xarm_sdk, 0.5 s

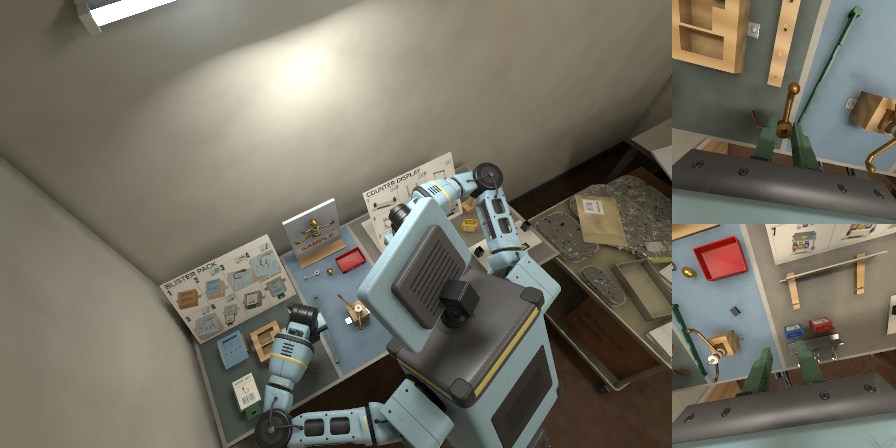R 410 -155 247, -1 0 -100, -31 -95 0, 34. L 460 255 129, 2 1 -100, -29 -96 -2, 21. Base. Camera 33 381 1394, 46 -34 -82, -70 -70 -11
right.set_servo_cartesian([410.4, -154.5, 247.4, -179.9, 0.5, -18.0])
right.set_gripper_position(260)
left.set_servo_cartesian([460.2, 254.7, 128.9, -179.1, -0.7, -17.2])
left.set_gripper_position(160)
base.move(0.0, 0.0, 0.0)

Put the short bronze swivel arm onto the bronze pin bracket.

right.set_servo_cartesian([410.5, -154.5, 246.6, -179.9, 0.5, -18.0])
left.set_servo_cartesian([443.9, 111.7, 152.4, -179.3, -1.6, -17.1])
left.set_gripper_position(1)
base.move(0.0, -0.1, 0.0)
